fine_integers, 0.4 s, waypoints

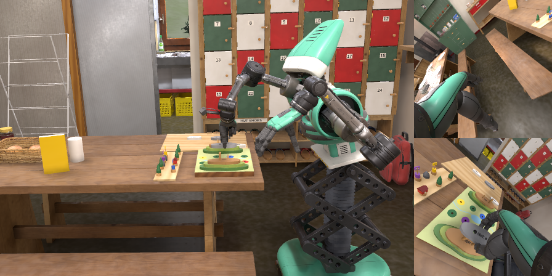R 497 -4 138, -1 0 -100, -7 -100 0, 36, tips 15 22 124, 24 72 125, 6 74 125, -10 43 56, -22 42 51. L 374 545 284, -1 0 -100, -100 0 1, 96, tips 15 12 123, 21 -106 124, 4 -106 125, -13 -107 122, -28 -104 102. Base. Camera 626 1753 693, -3 -96 -29, -100 4 -3
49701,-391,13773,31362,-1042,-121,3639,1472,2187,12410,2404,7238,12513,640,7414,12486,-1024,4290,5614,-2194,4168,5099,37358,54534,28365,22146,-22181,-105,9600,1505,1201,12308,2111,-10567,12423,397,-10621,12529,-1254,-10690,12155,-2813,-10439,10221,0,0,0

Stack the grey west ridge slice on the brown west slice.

49798,118,12957,31425,-1063,-98,2120,1772,5287,11410,2229,5661,12113,574,5819,11907,-1037,4317,5601,-2132,4089,5123,37380,54400,28501,22149,-22190,-101,9600,1503,1201,12308,2111,-10568,12423,397,-10621,12529,-1254,-10690,12154,-2813,-10439,10221,2,-4,1
